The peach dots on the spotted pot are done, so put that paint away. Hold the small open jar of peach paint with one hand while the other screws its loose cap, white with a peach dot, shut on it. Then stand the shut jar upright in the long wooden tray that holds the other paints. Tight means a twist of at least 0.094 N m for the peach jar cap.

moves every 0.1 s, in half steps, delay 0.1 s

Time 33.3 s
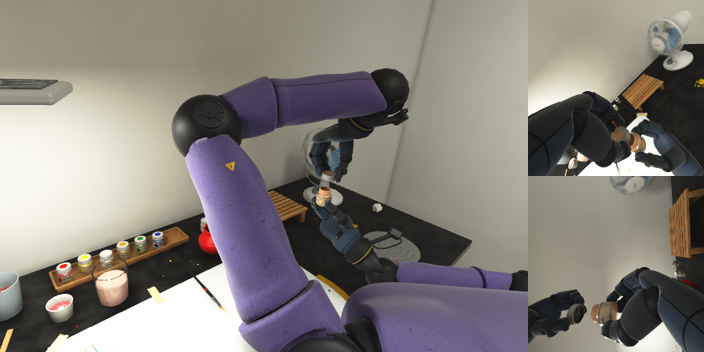C523 R538577402441421483458512590023t514516606i526554608m507554608e644611374 L540561400500600501561501421022t517481606i526444606m507444606e485528350

hold
hold
hold
hold
hold
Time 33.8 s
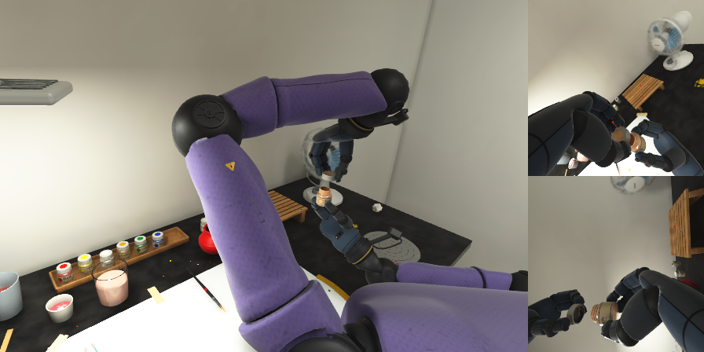C523 R538577402441421483458512590023t514516606i526554608m507554608e644611374 L540561400500600501561501421022t517481606i526444606m507444606e485528350

hold
hold
hold
hold
hold
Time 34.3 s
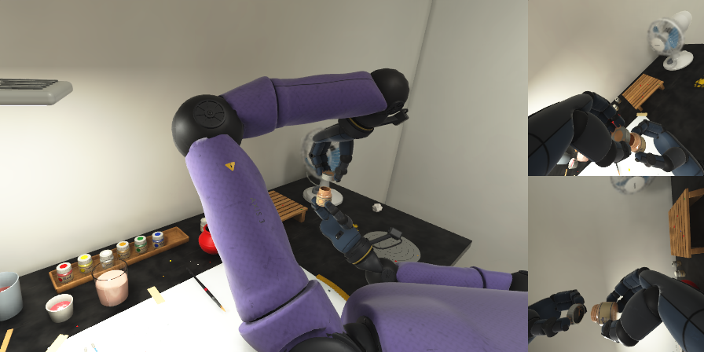C523 R538577402441421483458512590023t514516606i526554608m507554608e644611374 L540561400500600501561501421022t517481606i526444606m507444606e485528350

L500498498
L500502500
L500506500
L500508500
L498508500
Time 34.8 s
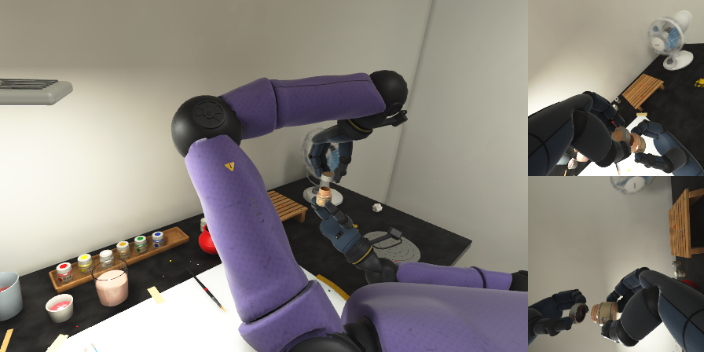C523 R538577402441421483458512590023t514516606i526554608m507554608e644611374 L539562401500600501561501421022t517481606i526444606m507444606e484529350

L498508500
L500508498
L502508498
L500508498
L500508498
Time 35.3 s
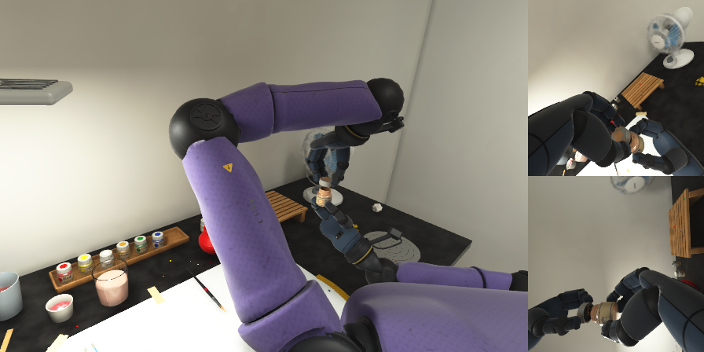C523 R538577402441421483458512590023t514516606i526554608m507554608e644611374 L539565401500600501561501421022t517481606i526444606m507444606e483530351

L502506498
L502506498
L502506498
L500506498
L500504498
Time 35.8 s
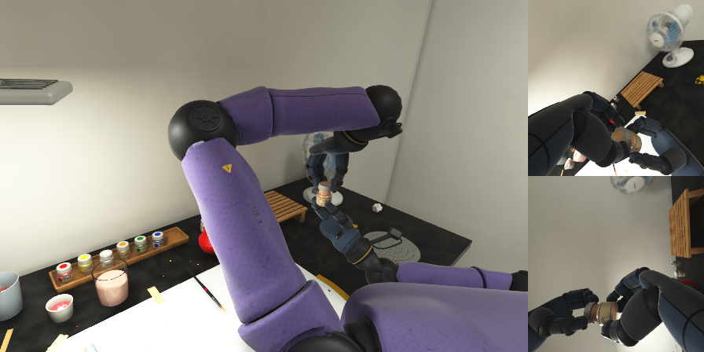C523 R538577402441421483458512590023t514516606i526554608m507554608e644611374 L539568401500600501561501421022t517481606i526444606m507444606e483530351

L502502498
L502502498
hold
L500500498
L502502498
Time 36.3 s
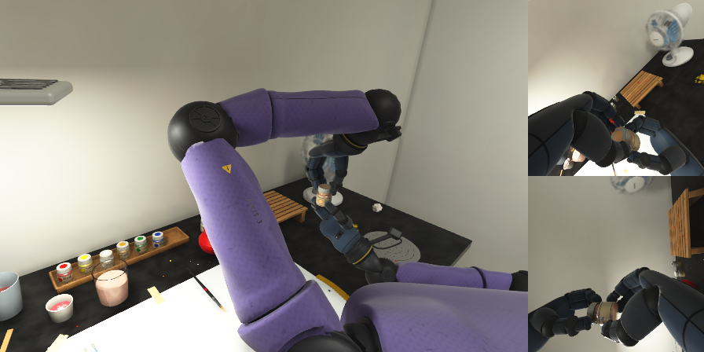C523 R538577402441421483458512590023t514516606i526554608m507554608e644611374 L539569401500600501561501421022t517481606i526444606m507444606e483531351

L502502498
R502496498 L502496498
hold
hold
Lt498487497m500504499
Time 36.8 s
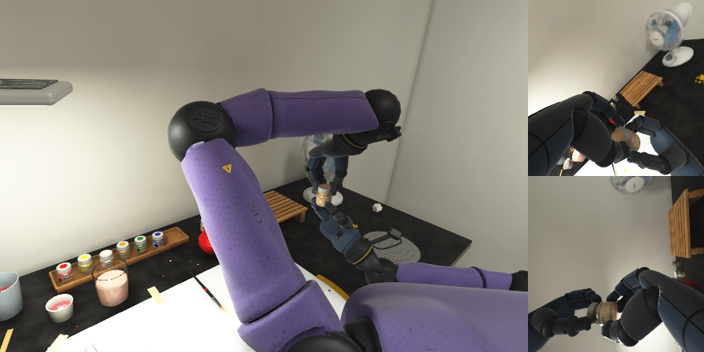C523 R538578402441421483458512590023t514516605i526554608m507554608e644611374 L539569401500600501561501421022t517481606i526444606m507444606e483531351

hold
hold
L500498498498518500500
L500498498498542500500
R500496496 L500498498500564500500
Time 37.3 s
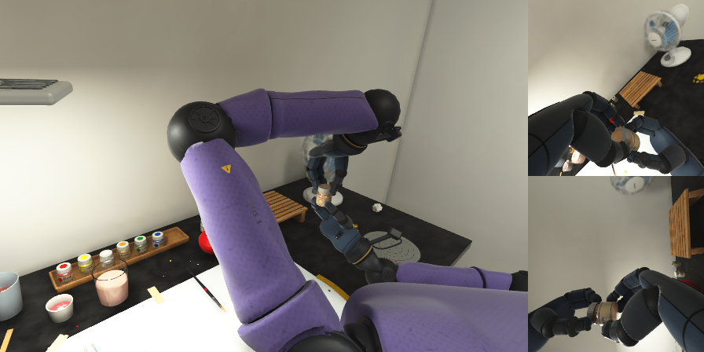C523 R538578402441421483458512590023t514516605i526554608m507554608e643611374 L539569401500600500553500415022t516481606i526444606m507444607e479532350

L502498498500582500500e440548492
L502500498500590500500
L502500498500592500500
Rt505526494i500481492 L502500498502592500500e458560502
Rt505525494i500482492 L502498498502592498500
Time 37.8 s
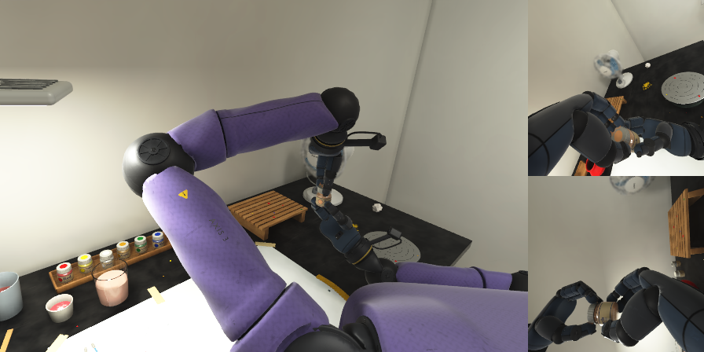C523 R538578402441421483458512590023t514516606i526554608m507554608e644611373 L539569401500600499476499403022t516481606i526444606m507444606e465546348

L500500498500592498500
Rt505528493i500481491m500487495 L502498498500592500500
Rt505530492i500479490m500486495 L502498498500592500500e507534533
Rt505533490i500477489m500485494 L502500498500592500500
L502502498500592500500
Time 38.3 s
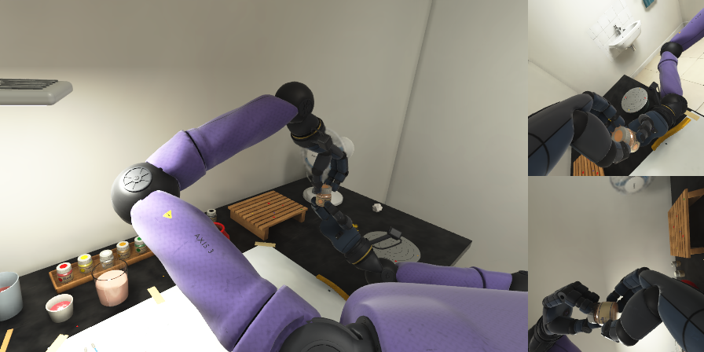C523 R538577402441421483458512590023t514516606i526554608m507554608e644611373 L539569401500600500410500456022t516481606i526444606m507444606e464555353

Ri500477488 L502500498500592500500t500487497e539522554
Rt506532490 L502500498500590500500
L502500498500584500500
L502498496500564500500
L502498496500544502500e532490523
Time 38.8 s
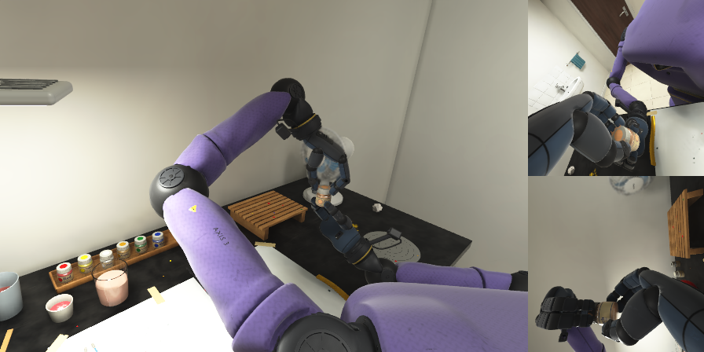C523 R538578402441421483458512590022t513516606i526554608m507554608e644612373 L539569401501600500406501535022t517480606i526444607m507444607e474558365

L502498496500528502500
L502498496500514502500
hold
hold
hold
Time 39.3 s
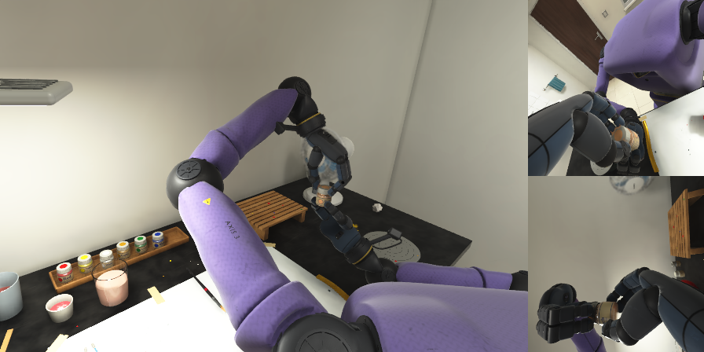C523 R538578402441421483458512590022t513516606i526554608m507554608e644611373 L539569401501600500414501550022t517480606i526443607m507443607e477556366

Lt499494499i500505499m500502500
Lt500501500i500500501m500500501
Lt500502500i500498500m500498500
L502500498t500504500i500496499m500496499
Lt500509500i500489499m500491499
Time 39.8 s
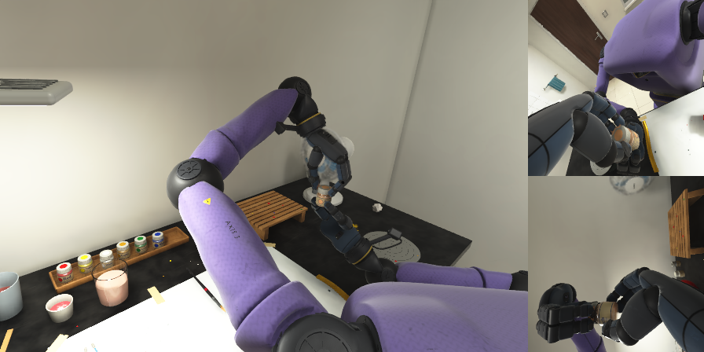C523 R538578402441421483458512590022t513516606i526554608m507554608e644611373 L539569401500600500414500550025t518482606i526441607m507441607e477556366

Rt506526493i500481491m500488495 L502498498500502500500t499507500i500488499m500490499
Rt506525494i500483492 Lt500504500i500492500m500493500
L502496496500500500500i500497500m500498500
Lt500499500i500501500
Li500501500
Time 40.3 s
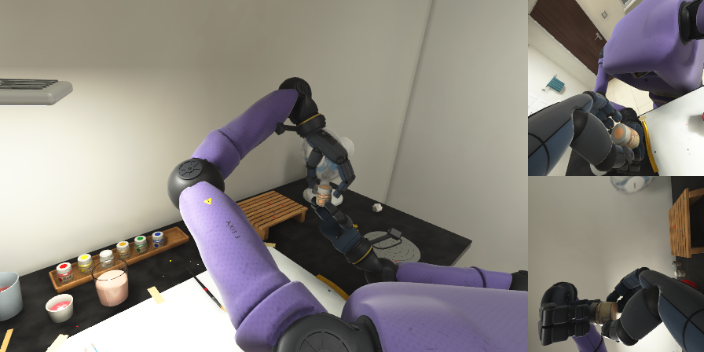C523 R538577402441421483458512590023t514515606i526554608m507554608e643611373 L539570401500600500414501551042t517489606i526431607m507431607e477557366

L502496498500488500500
L502496498500468500500
L502498496500442500500
L500498498500418500500
L500496498500406500500
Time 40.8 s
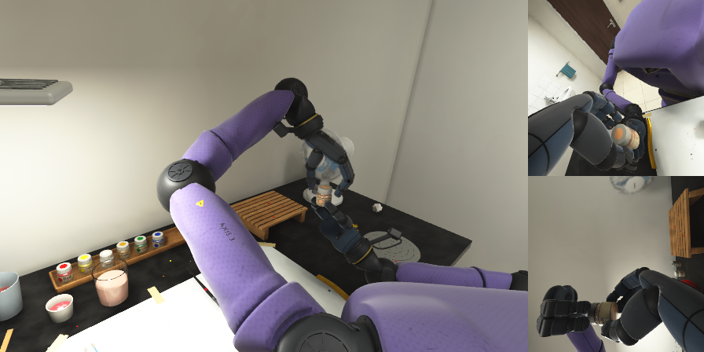C523 R538577402441421483458512590023t514515606i526554608m507554608e643611373 L539570401500600500402500520040t517488606i526432607m507432607e469555359

L502496498500404500500e462488452
L504496498498404500500
L502496500498406500500
L502494498500408500500e494474473
L502496496500410498500
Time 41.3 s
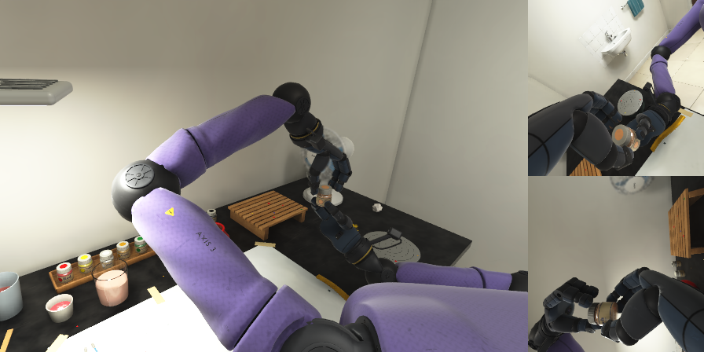C523 R538577402441421483458512590023t514515606i526554608m507554608e644612374 L539570401500600500423499436040t517488606i526432607m507432607e462549347

L502498498498408498500
L502496498498406500500
L502496498498404500500e546446506
L502496498500402500500
L502496496500402500500
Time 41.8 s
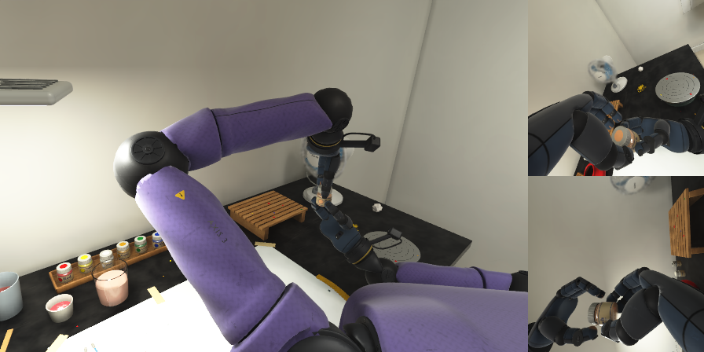C523 R538577402441421483458512590023t514515606i526554608m507554608e643611373 L539570401500600499502499400040t517488606i526432607m507432607e472535346

L502496496500420500500
L502496496500444500500e545476516
L500496498500462498500
L500498498500472500500
L502498496500484500500
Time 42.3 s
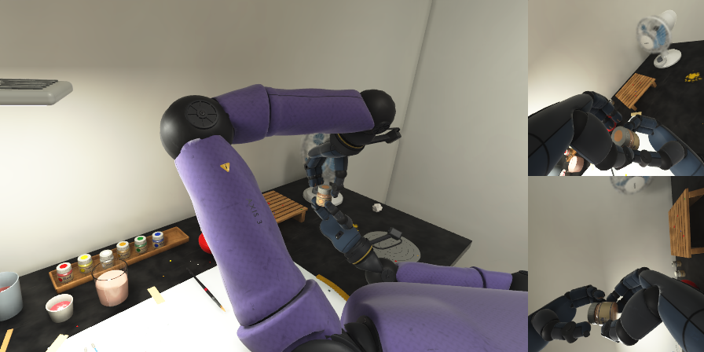C523 R538577402441421483458512590023t514515606i526554608m507554608e643611373 L538569401500600500557500418040t517488606i526432607m507432607e483527348

hold
hold
Lt500495500i500505500m500505500
hold
Li500505500m500505500
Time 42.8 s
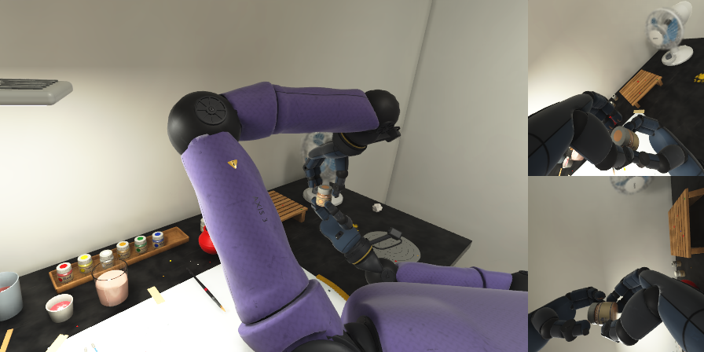C523 R538577402441421483458512590023t514515606i526554608m507554608e643611373 L539570401500600500561500421036t517486606i526434607m507434607e484527348

Lt500496500i500505500m500505500
Lt500496500i500505500m500505500
Lt499496500i500505500m500505500
Lt499501500i500505500m500505500
Li500505500m500501500
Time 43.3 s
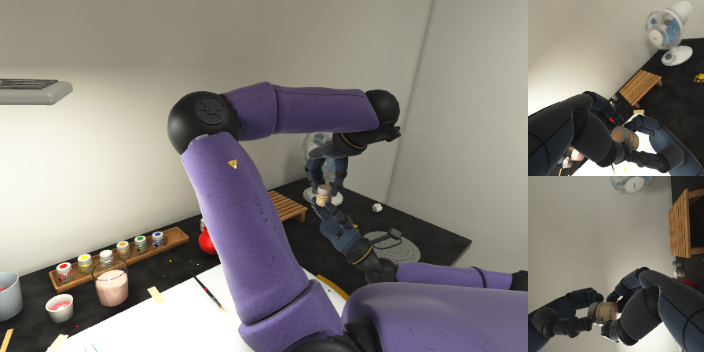C523 R538577402441421483458512590023t514515606i526554608m507554608e644611373 L539570401500600500561499421025t517482606i526441607m507441607e484527348

Li500505500m500499500
Li500506500
hold
hold
Li500506500
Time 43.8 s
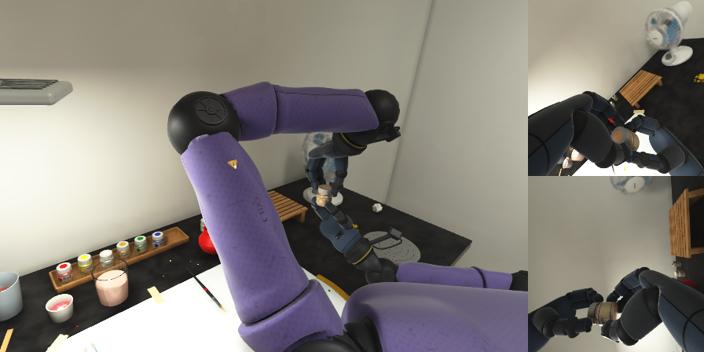C523 R538577402441421483458512590023t514515606i526554608m507554608e644611373 L539570401500600500561500421025t517484606i526443607m507443607e484527348

hold
hold
Li500507499
hold
Li500504499
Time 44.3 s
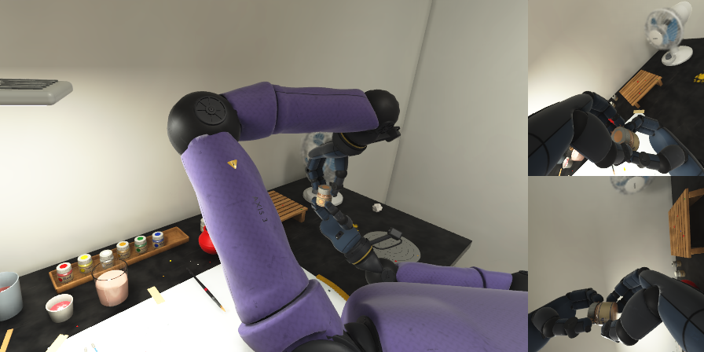C523 R538577402441421483458512590023t514515606i526554608m507554608e644611373 L539570401500600500561500421025t517484606i526443607m507443607e484527348

Lt500491499i500505498m500504499
Lt501485497i500509496m500506498
Lt501481495i500513495m500508497
Lt501485497i500511496m500507498
L500496498500502500500t500488498i500509497m500506499
